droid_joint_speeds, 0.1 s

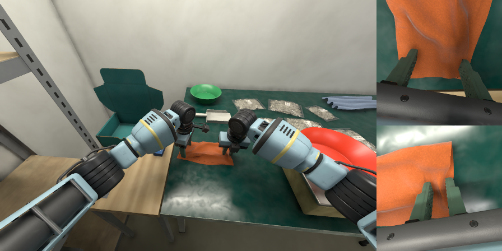R joints 93 24 -67 80 58 -89 49, 603 -138 15, 13 3 -99, 1 -100 -3, 21. L joints 90 4 -54 61 50 -99 -61, 606 49 16, -1 -5 -100, -97 25 0, 64. Torso joints 360. Base. Head 5 42. Camera 213 7 517, 74 6 -67, 9 -100 0

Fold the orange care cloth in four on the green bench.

[0.00, -0.03, 0.00, -0.01, -0.01, -0.01, 0.02, 0.85, 0.00, 0.00, 0.00, 0.00, 0.00, 0.00, 0.00, 0.42, 0.000, 0.000, 0.000, 0.00, 0.00, 0.00]
